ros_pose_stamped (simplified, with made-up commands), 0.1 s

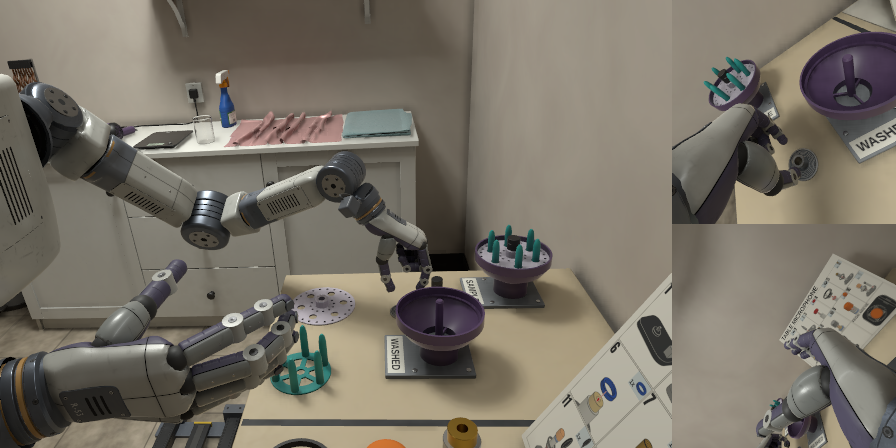R 491 -212 323, 47 87 15, 88 -47 -6, 96, tips 15 -12 123, 21 106 124, 4 106 125, -13 107 122, -28 104 102. L 652 224 58, 0 -13 -99, -100 0 0, 21, tips 15 -22 124, 15 -72 125, 6 -43 74, -10 -40 66, -21 -39 60. Camera 628 -562 543, -10 90 -42, 99 8 -7
right_pose: {position: {x: 0.4911, y: -0.2119, z: 0.3231}, orientation: {x: -0.572, y: -0.316, z: -0.638, w: 0.408}}
right_gripper: {position: 0.0960}
right_thumb: {thumb_x: 0.0149, thumb_y: -0.0120, thumb_z: 0.1231}
right_index: {index_x: 0.0211, index_y: 0.1056, index_z: 0.1242}
right_middle: {middle_x: 0.0039, middle_y: 0.1063, middle_z: 0.1253}
right_ring: {ring_x: -0.0126, ring_y: 0.1067, ring_z: 0.1216}
right_little: {little_x: -0.0282, little_y: 0.1043, little_z: 0.1022}
left_pose: {position: {x: 0.6523, y: 0.2238, z: 0.0577}, orientation: {x: 0.705, y: -0.706, z: 0.047, w: 0.048}}
left_gripper: {position: 0.0208}
left_thumb: {thumb_x: 0.0153, thumb_y: -0.0218, thumb_z: 0.1244}
left_index: {index_x: 0.0151, index_y: -0.0721, index_z: 0.1253}
left_middle: {middle_x: 0.0061, middle_y: -0.0432, middle_z: 0.0745}
left_ring: {ring_x: -0.0101, ring_y: -0.0401, ring_z: 0.0659}
left_little: {little_x: -0.0214, little_y: -0.0393, little_z: 0.0598}

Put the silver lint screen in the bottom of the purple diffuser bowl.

right_pose: {position: {x: 0.4911, y: -0.2120, z: 0.3230}, orientation: {x: -0.572, y: -0.316, z: -0.638, w: 0.408}}
left_pose: {position: {x: 0.6525, y: 0.2239, z: 0.0569}, orientation: {x: 0.705, y: -0.706, z: 0.049, w: 0.048}}
left_gripper: {position: 0.0207}
left_thumb: {thumb_x: 0.0154, thumb_y: -0.0218, thumb_z: 0.1244}
left_index: {index_x: 0.0149, index_y: -0.0723, index_z: 0.1253}
left_middle: {middle_x: 0.0060, middle_y: -0.0432, middle_z: 0.0745}
left_ring: {ring_x: -0.0102, ring_y: -0.0402, ring_z: 0.0655}
left_little: {little_x: -0.0211, little_y: -0.0394, little_z: 0.0599}
